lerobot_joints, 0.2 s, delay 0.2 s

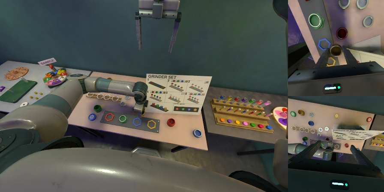R joints 114 10 -90 87 -66 96 -102, 564 40 1279, 0 0 -100, 0 -100 0, 128. L joints 60 30 -87 124 -119 95 -2, 423 87 874, 1 0 -100, 100 -9 1, 55. Torso joints 803. Base. Head 10 55. Camera 128 14 1517, 56 10 -82, 17 -98 0
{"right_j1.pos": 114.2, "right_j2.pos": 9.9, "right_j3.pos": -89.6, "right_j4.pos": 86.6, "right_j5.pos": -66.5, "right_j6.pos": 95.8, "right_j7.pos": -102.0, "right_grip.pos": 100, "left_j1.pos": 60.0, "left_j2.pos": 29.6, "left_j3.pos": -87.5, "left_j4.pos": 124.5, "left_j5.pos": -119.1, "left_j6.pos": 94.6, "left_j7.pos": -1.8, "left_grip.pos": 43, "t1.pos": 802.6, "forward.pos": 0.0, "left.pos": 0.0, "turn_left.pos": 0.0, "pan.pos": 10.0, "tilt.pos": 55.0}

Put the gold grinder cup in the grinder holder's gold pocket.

{"right_j1.pos": 114.3, "right_j2.pos": 9.9, "right_j3.pos": -89.6, "right_j4.pos": 86.6, "right_j5.pos": -66.5, "right_j6.pos": 95.8, "right_j7.pos": -102.0, "right_grip.pos": 100, "left_j1.pos": 55.3, "left_j2.pos": 18.6, "left_j3.pos": -90.0, "left_j4.pos": 123.8, "left_j5.pos": -124.1, "left_j6.pos": 98.5, "left_j7.pos": 11.1, "left_grip.pos": 35, "t1.pos": 802.7, "forward.pos": 0.0, "left.pos": -0.1, "turn_left.pos": 0.0, "pan.pos": 10.0, "tilt.pos": 55.0}
